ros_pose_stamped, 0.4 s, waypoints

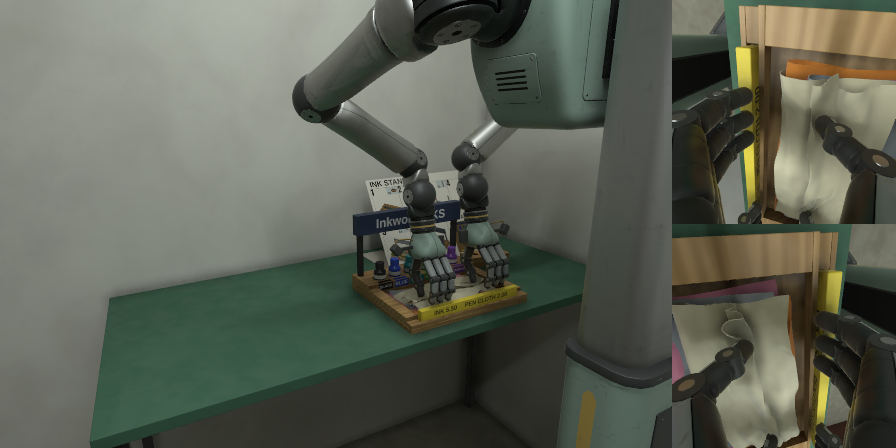R 319 -100 60, -23 0 -97, -97 -1 23, 56, tips 0 -38 145, 23 36 147, 0 36 147, -23 35 147. L 312 72 62, -22 1 -98, 98 0 -22, 56, tips 0 38 145, 23 -36 146, 0 -36 147, -23 -36 147. Base. Camera -445 653 490, 88 -40 -26, -42 -91 -3
right_pose: {position: {x: 0.3195, y: -0.1000, z: 0.0600}, orientation: {x: 0.705, y: -0.699, z: -0.083, w: 0.084}}
right_gripper: {position: 0.0561}
right_thumb: {thumb_x: 0.0000, thumb_y: -0.0377, thumb_z: 0.1449}
right_index: {index_x: 0.0230, index_y: 0.0356, index_z: 0.1467}
right_middle: {middle_x: 0.0000, middle_y: 0.0361, middle_z: 0.1468}
right_ring: {ring_x: -0.0230, ring_y: 0.0354, ring_z: 0.1466}
left_pose: {position: {x: 0.3121, y: 0.0721, z: 0.0616}, orientation: {x: -0.704, y: -0.701, z: 0.076, w: 0.082}}
left_gripper: {position: 0.0557}
left_thumb: {thumb_x: 0.0000, thumb_y: 0.0378, thumb_z: 0.1453}
left_index: {index_x: 0.0230, index_y: -0.0359, index_z: 0.1464}
left_middle: {middle_x: 0.0000, middle_y: -0.0356, middle_z: 0.1467}
left_ring: {ring_x: -0.0230, ring_y: -0.0356, ring_z: 0.1467}
base: {forward: 0.0000, left: 0.0000, turn_left: 0.000}

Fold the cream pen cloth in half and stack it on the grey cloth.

right_pose: {position: {x: 0.2863, y: -0.0998, z: 0.0637}, orientation: {x: 0.700, y: -0.699, z: -0.106, w: 0.103}}
right_gripper: {position: 0.0559}
right_thumb: {thumb_x: 0.0000, thumb_y: -0.0379, thumb_z: 0.1448}
right_index: {index_x: 0.0230, index_y: 0.0359, index_z: 0.1461}
right_middle: {middle_x: 0.0000, middle_y: 0.0357, middle_z: 0.1460}
right_ring: {ring_x: -0.0230, ring_y: 0.0357, ring_z: 0.1463}
left_pose: {position: {x: 0.2874, y: 0.0728, z: 0.0623}, orientation: {x: -0.704, y: -0.695, z: 0.104, w: 0.103}}
left_gripper: {position: 0.0564}
left_thumb: {thumb_x: 0.0000, thumb_y: 0.0377, thumb_z: 0.1449}
left_index: {index_x: 0.0230, index_y: -0.0360, index_z: 0.1468}
left_middle: {middle_x: 0.0000, middle_y: -0.0361, middle_z: 0.1467}
left_ring: {ring_x: -0.0230, ring_y: -0.0357, ring_z: 0.1467}
base: {forward: 0.0000, left: 0.0001, turn_left: 0.000}
